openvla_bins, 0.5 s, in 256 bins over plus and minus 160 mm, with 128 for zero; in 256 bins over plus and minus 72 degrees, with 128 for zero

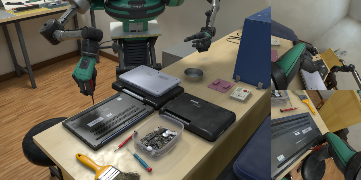R -176 4 966, 4 75 66, -34 63 -70, 9, tips 15 32 124, 24 58 125, 6 56 125, -10 43 56, -22 42 51. L 248 -215 1085, -89 27 -38, -46 -42 78, 42, tips 15 -18 124, 23 -75 126, 6 -75 125, -10 -40 66, -21 -39 60. Base. Camera 584, -2 -86 -51

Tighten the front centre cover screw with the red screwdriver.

127 128 129 128 155 143 2 128 128 128 128 128 128 128 128 128 128 128 128 128 128 128 128 128 128 128 128 128 112 128 128 128 128 128 128 128 128 128 128 128 128 128 128 128 128 128 128
